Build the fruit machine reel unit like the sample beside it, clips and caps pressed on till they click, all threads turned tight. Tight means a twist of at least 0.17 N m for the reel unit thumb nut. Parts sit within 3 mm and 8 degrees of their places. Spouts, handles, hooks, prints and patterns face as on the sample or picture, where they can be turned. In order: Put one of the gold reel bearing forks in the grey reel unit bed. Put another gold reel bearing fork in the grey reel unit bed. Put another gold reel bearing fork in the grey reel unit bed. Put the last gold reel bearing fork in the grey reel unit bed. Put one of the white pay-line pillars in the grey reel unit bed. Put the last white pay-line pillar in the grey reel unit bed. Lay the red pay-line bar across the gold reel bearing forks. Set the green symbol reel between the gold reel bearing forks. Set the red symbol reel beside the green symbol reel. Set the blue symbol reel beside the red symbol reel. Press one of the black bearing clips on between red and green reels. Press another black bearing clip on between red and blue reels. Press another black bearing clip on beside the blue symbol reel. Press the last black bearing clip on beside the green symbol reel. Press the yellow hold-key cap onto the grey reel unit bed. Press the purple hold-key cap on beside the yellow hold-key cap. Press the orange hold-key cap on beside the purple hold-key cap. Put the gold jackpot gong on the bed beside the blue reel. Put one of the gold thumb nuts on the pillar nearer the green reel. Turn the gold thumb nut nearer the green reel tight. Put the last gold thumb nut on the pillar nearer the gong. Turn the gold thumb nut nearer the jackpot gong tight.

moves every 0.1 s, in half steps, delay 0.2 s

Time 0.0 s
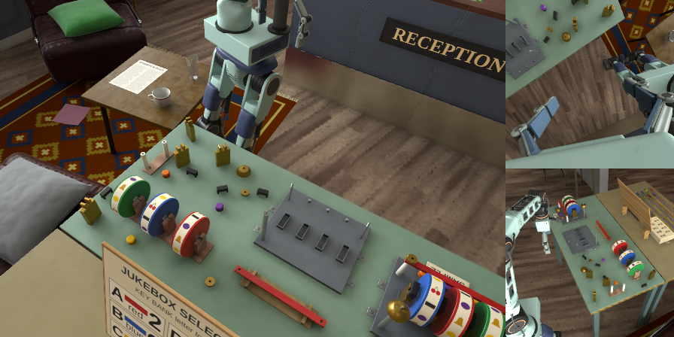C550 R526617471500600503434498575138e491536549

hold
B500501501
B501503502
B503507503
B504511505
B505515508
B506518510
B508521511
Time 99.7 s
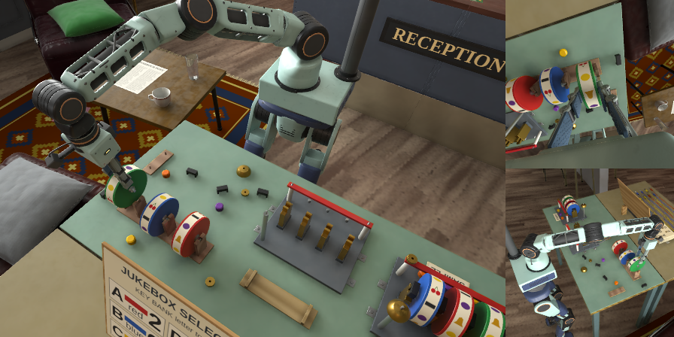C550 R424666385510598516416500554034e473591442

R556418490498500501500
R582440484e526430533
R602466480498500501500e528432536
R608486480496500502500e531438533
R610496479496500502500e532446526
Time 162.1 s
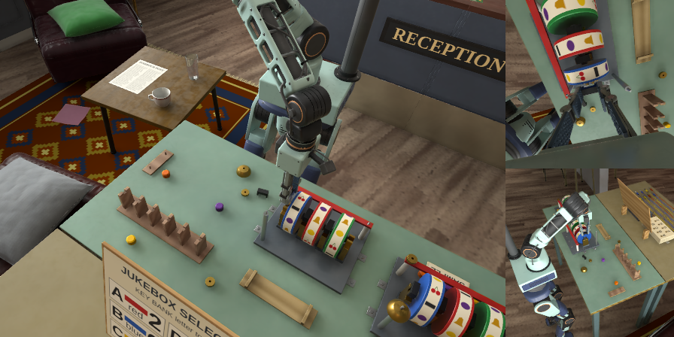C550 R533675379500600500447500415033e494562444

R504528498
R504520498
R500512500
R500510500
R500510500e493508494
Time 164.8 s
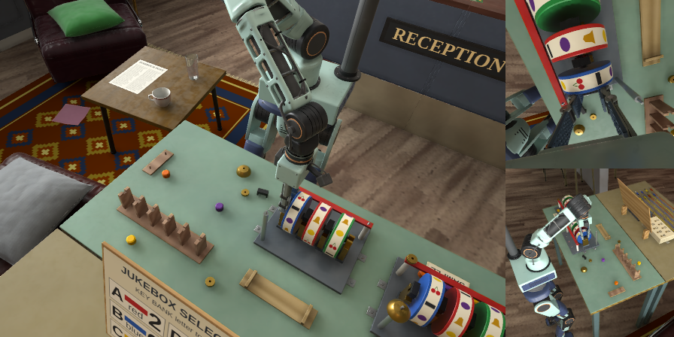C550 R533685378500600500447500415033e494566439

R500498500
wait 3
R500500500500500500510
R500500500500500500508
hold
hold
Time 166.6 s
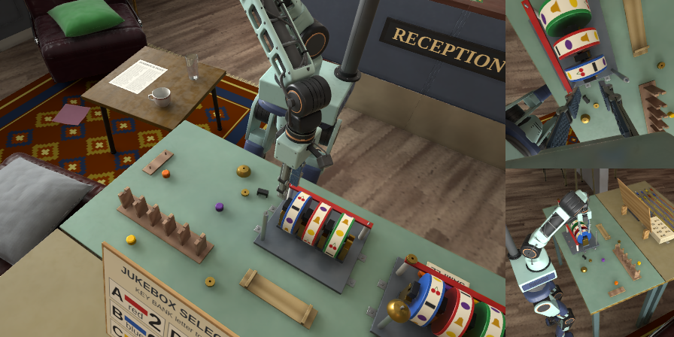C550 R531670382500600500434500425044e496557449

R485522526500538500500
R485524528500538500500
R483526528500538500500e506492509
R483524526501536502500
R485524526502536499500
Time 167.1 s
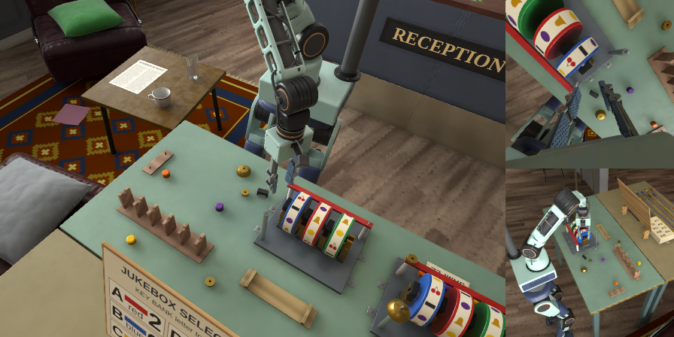C550 R527676389500600499411499454044e499554453

R486524525502536499500
R485524528500536500500
R485522526500536500500
R483524528500538500500
R483526526501538502500
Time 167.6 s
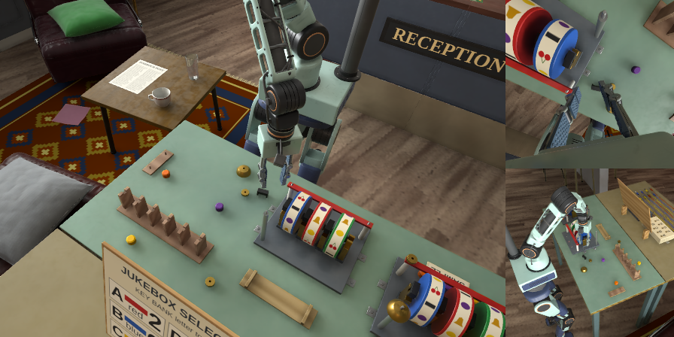C550 R523683396500600500401500486044e502551454

R485526526501536502500e506498498
R487528527500536500500
R485532526500536500500
R489536522500528500500
R493536514500520500500
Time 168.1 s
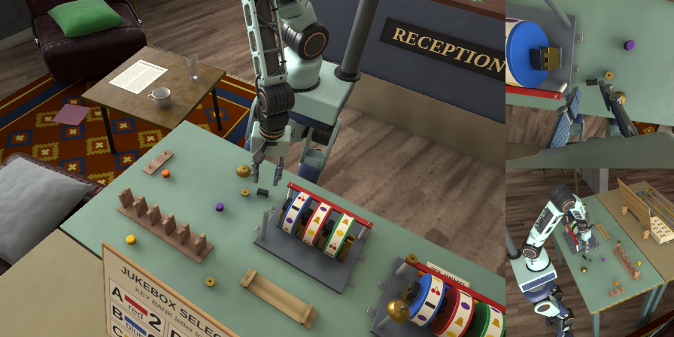C550 R518691403500600500402500521044e503551453

R497530508
R499520503
R500510500
R500502500
hold
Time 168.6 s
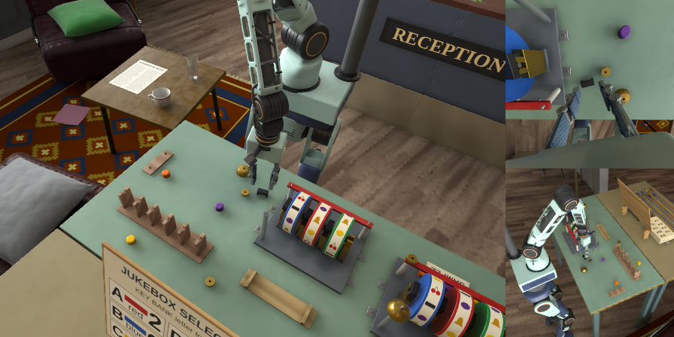C550 R517697405500600500404500529044e503553449

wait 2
R503510497
R505524496502502499500
R504536494
R503542497e493526462
R502534499e494522470
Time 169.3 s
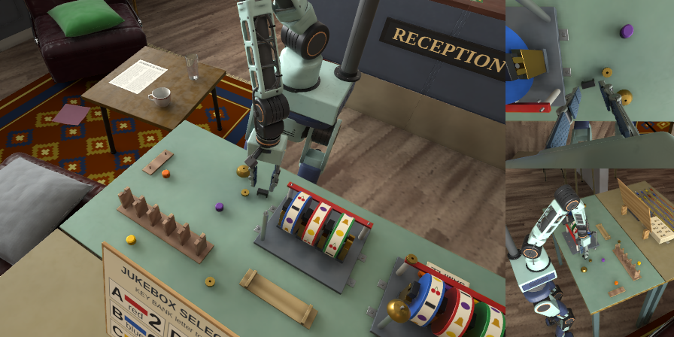C550 R518701404500600501405500530044e502556444

R502522499
R500510500
hold
hold
R500500500500500500460
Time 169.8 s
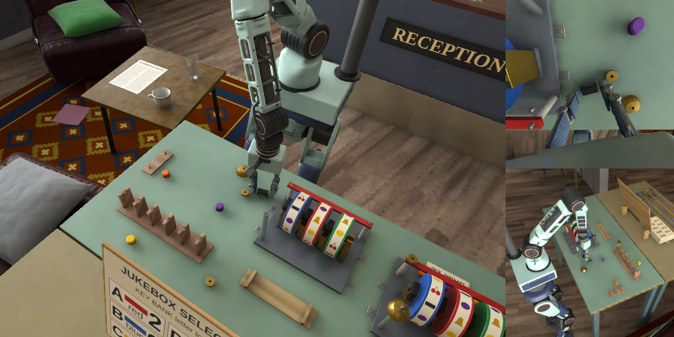C550 R518707404500600501405500530044e501559439

R500500500500500500460
R500500500500500500460
R500500500500500500461
hold
hold
hold
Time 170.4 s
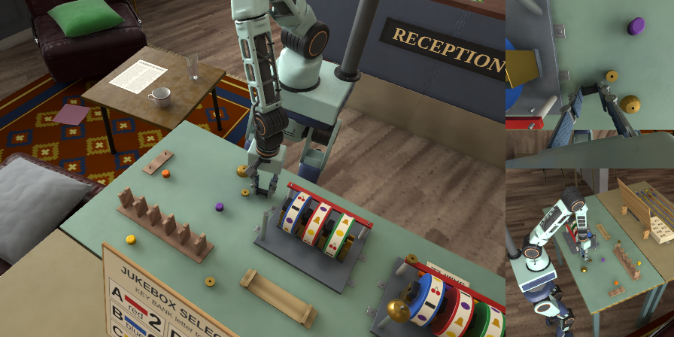C550 R518707404500600501405500530033e502559439

hold
R500490500
R500476500
R500454500
R499432498
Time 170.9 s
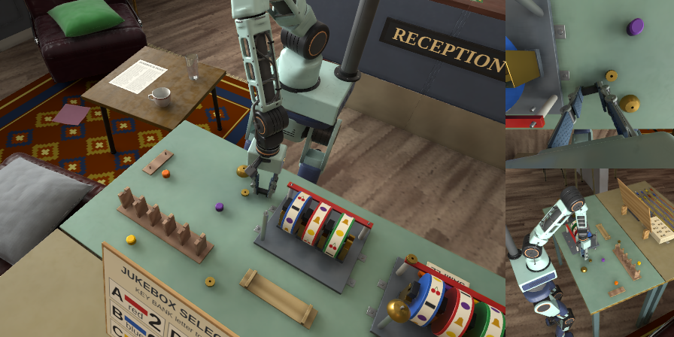C550 R518705404500600501405500530033e502558441

R500412496500498500500
R504398494500496500500
R518400482500486500500e526464565
R534410467502476499500
R545430456502468499500
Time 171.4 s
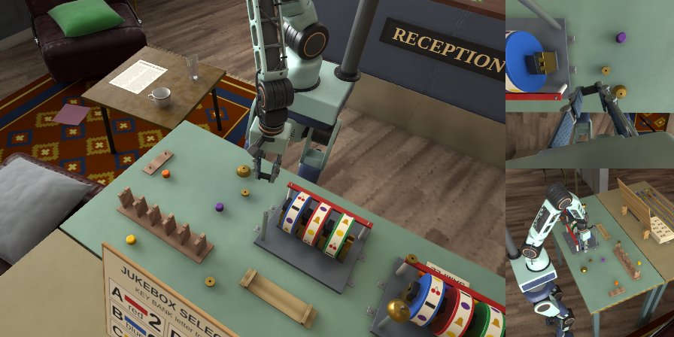C550 R520682402499600500403499526033e508546459

R552452448501464497500
R554470448499462498500
R554482448500462500500
R552486449500462500500
R554488448499462498500e487526451
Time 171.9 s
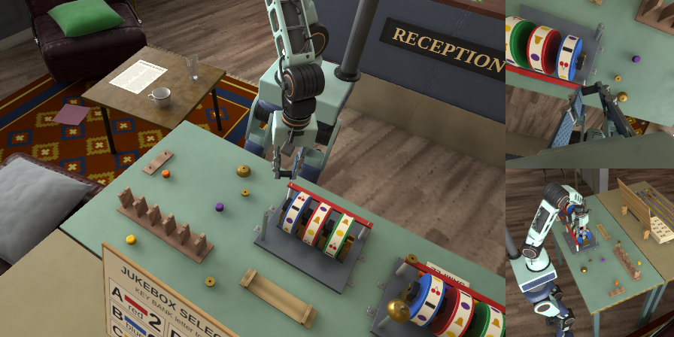C550 R534669389499600501400499493033e509547455

R552488448499462498500e489528451
R553488450500462500500e497528450
R555488450498464501500e503528449
R555486450498464501500
R553486450499464498500
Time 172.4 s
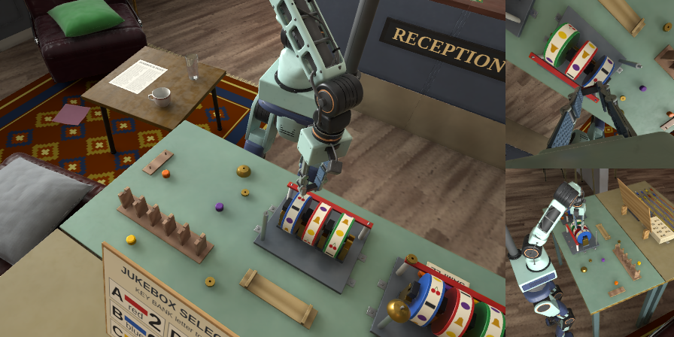C550 R548666375499600501409499458033e508555440

R552488448499462498500
R552490448498462501500
R552492448498462501500
R553500450500462500500
R550510452499464498500e521542446
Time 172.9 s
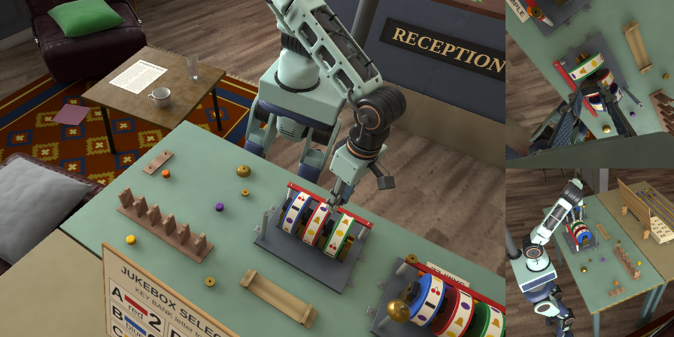C550 R563662362499600501429500429033e513563426

R540528465497474499500e515540457
R524540479498484501500
R511536491
R503522497499498498500
R498510501
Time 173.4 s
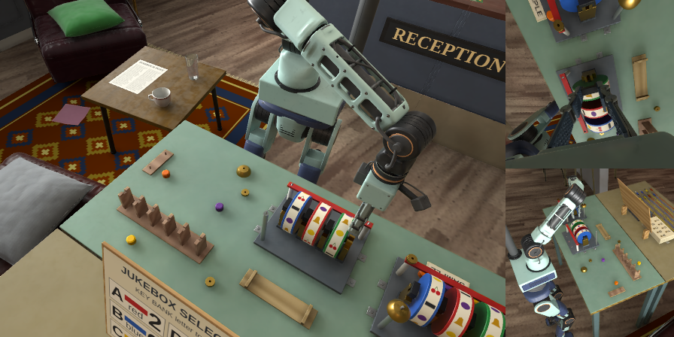C550 R572669353498600501446500416033e517573415

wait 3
R500500500
hold
hold
R506502500498500501500
R510506498
R508508499
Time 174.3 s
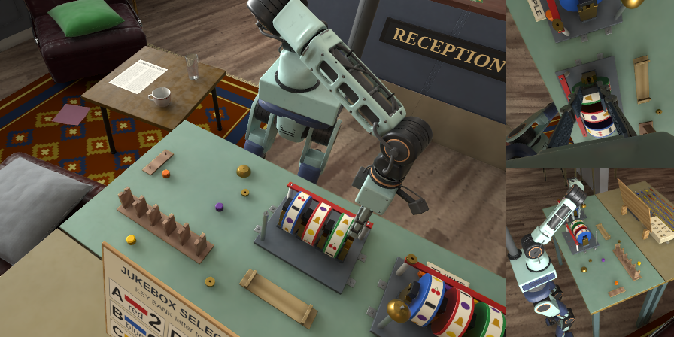C550 R572671353499600500446500416033e517573415

R504508498
R500508500
R500510500
R500512500
R500512500
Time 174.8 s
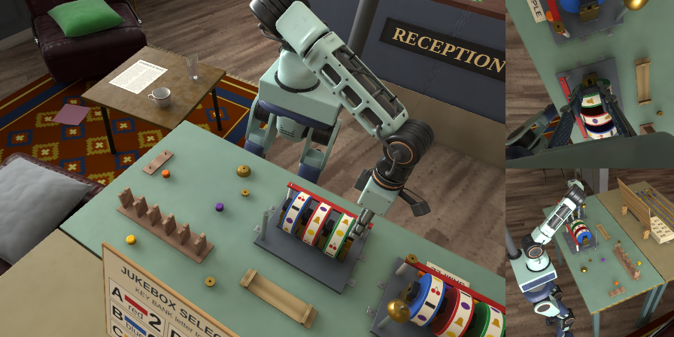C550 R573673353499600500446499416033e518574414

R500518500
R498526501
R496528502
R495528504
R497520503
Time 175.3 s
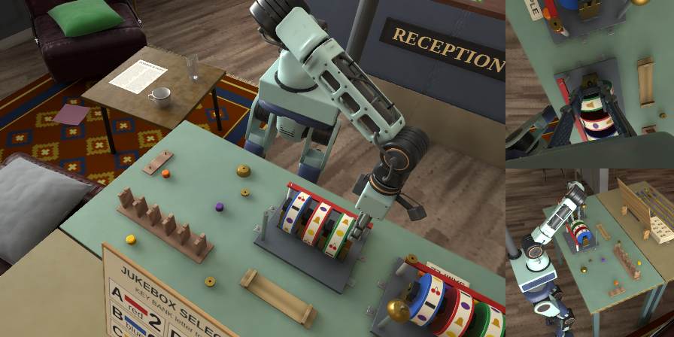C550 R573678353499600500446499416033e518576412

R498512501
R500510500
R500512500
R500512500
R500512500e495510493
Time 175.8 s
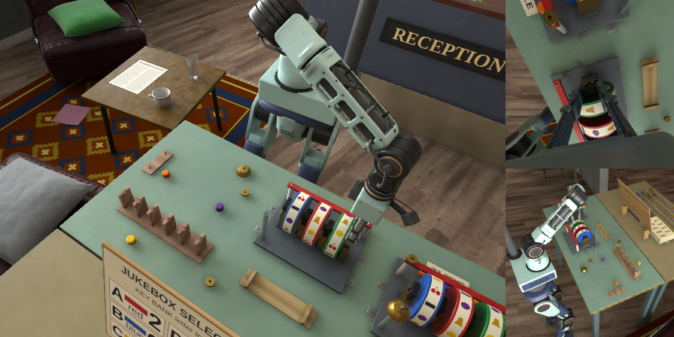C550 R572683353499600500446499416033e518578411

hold
hold
R500502500
hold
hold
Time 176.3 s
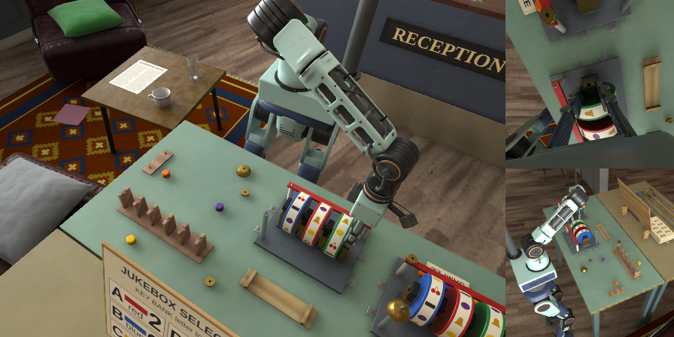C550 R572684353499600500446499416033e517579411

R500508500
R500514500
R500520500
R500528500
R500534500
R500540500
